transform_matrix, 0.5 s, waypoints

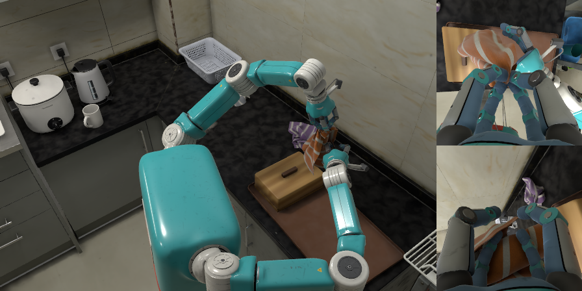R 566 63 273, 46 82 -34, -74 14 -66, 32, tips 0 -23 123, 23 0 123, 0 23 123, -22 0 123. L 505 46 420, 34 -5 -94, 85 -41 33, 3, tips 0 5 122, 9 0 121, 0 -11 124, -6 0 122. Base. Camera -28 -786 1259, 15 71 -69, 96 -27 -7
right matrix: 0.495 -0.736 0.462 0.566 -0.559 0.137 0.818 0.063 -0.665 -0.663 -0.344 0.273; gripper: 0.032; thumb: 0.000 -0.023 0.123; index: 0.023 0.000 0.123; middle: 0.000 0.023 0.123; ring: -0.022 0.000 0.123
left matrix: 0.402 0.852 0.336 0.505 0.911 -0.409 -0.052 0.046 0.093 0.327 -0.940 0.420; gripper: 0.003; thumb: 0.000 0.005 0.122; index: 0.009 0.000 0.121; middle: 0.000 -0.011 0.124; ring: -0.006 0.000 0.122
base: 0.000 0.000 0.000

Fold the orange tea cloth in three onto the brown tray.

right matrix: 0.495 -0.735 0.462 0.571 -0.559 0.138 0.818 0.069 -0.665 -0.663 -0.342 0.273; thumb: 0.000 -0.023 0.124; middle: 0.000 0.022 0.123; ring: -0.023 0.000 0.123
left matrix: 0.401 0.852 0.336 0.505 0.912 -0.408 -0.052 0.046 0.092 0.327 -0.940 0.420; gripper: 0.000; thumb: 0.000 -0.025 0.093; index: -0.030 0.000 0.079; middle: 0.000 0.034 0.073; ring: 0.033 0.000 0.076
